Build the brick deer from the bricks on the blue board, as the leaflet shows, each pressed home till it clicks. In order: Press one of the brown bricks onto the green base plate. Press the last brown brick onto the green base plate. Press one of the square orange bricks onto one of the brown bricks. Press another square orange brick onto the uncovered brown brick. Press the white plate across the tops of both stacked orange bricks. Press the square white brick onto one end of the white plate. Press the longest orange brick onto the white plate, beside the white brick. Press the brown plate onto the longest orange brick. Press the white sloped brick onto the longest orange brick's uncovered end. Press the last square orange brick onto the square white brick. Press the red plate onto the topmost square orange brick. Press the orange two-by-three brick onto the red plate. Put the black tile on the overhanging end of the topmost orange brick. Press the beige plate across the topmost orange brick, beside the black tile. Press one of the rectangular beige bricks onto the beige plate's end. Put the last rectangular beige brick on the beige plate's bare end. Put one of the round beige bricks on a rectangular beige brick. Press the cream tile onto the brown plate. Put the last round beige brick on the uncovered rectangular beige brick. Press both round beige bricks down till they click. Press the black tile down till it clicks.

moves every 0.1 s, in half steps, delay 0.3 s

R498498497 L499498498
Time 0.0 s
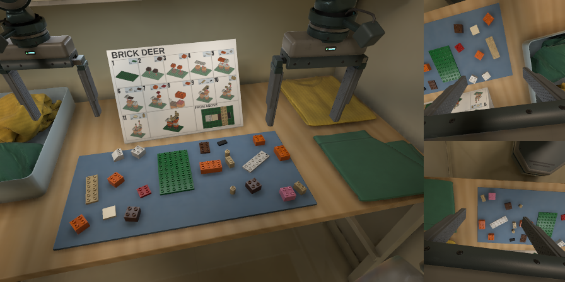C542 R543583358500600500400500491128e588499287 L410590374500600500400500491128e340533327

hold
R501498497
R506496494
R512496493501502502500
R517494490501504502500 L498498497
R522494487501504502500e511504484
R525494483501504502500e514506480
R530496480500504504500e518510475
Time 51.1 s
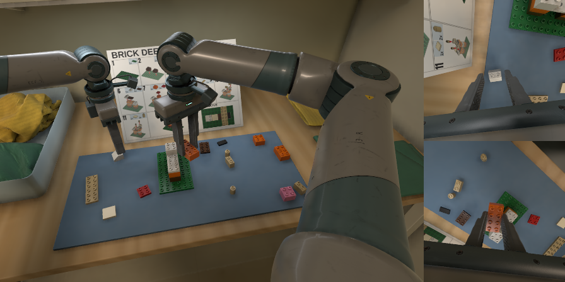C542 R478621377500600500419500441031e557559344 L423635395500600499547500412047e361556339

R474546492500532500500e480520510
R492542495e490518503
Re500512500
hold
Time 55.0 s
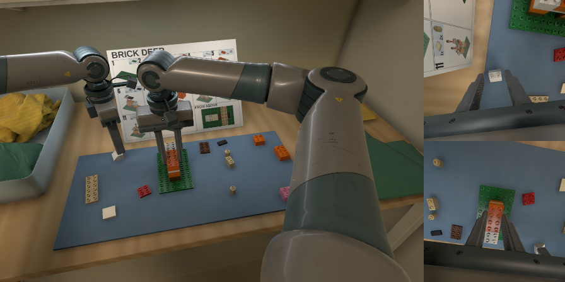C542 R468630375500600500402500480031e548564348 L423635395500600500547500412047e360556339

R501498497500500500513
hold
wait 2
R500482500
R504452502
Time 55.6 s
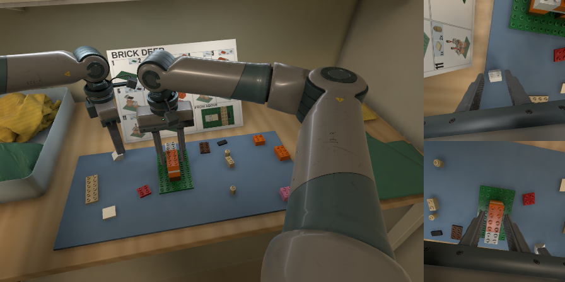C542 R468630375500600500402500480044e548564348 L423635395500600500547500412047e360556339

R519440524500502500500
R545452557500504500500
R567484586500506500500
R580514599500508500500e519506493
R576538597500508500504e511516496
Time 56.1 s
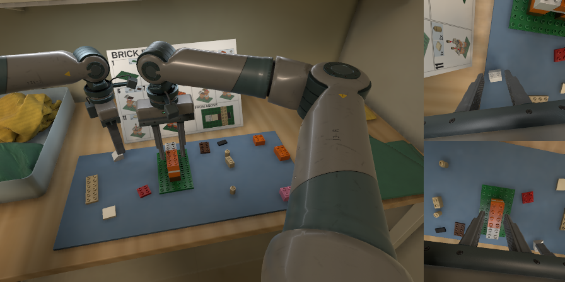C542 R469624377500600500402500480044e549561348 L423635395500600500547500412047e360556339

R570556586502508499500
R554564568
R538560547502504499500
R524546528
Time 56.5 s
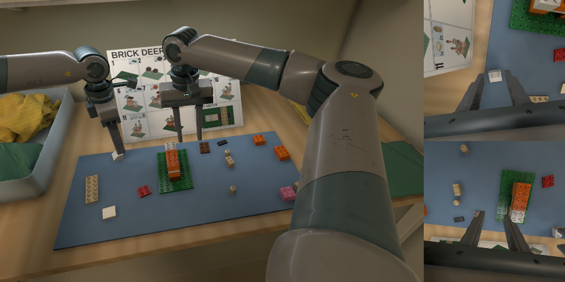C542 R481625393500600499401499484045e552560346 L424635395500600500547500412047e360556339

R510528513
hold
hold
hold
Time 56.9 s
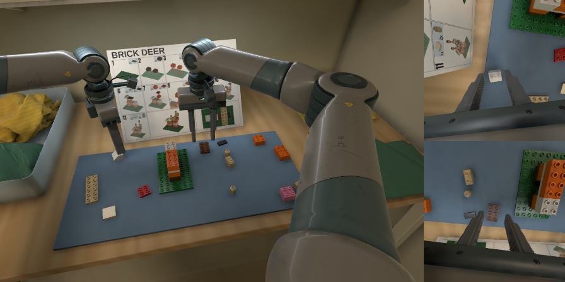C542 R489636403500600499401500487048e552566346 L423635395500600500547500412047e360556339

hold
hold
R500522496
R499544494
R499546494
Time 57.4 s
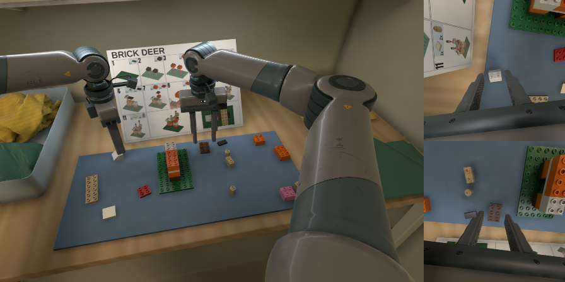C542 R489637403500600499401500487048e552567346 L423635395500600500547500412047e360556339

R498528497
hold
R499502498
hold
